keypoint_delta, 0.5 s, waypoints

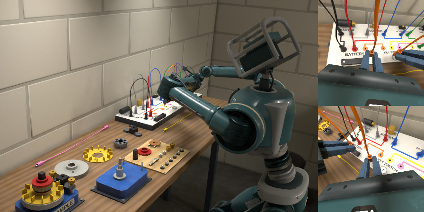R 120 591 1794, -74 64 -22, -28 1 96, 11. L 73 590 1714, -55 64 53, 70 1 71, 11. Base. Camera 1523, 2 34 94, 100 -6 0

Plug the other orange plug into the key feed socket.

R451534524497501512503500492 L453534524492499493507500508 B500500500
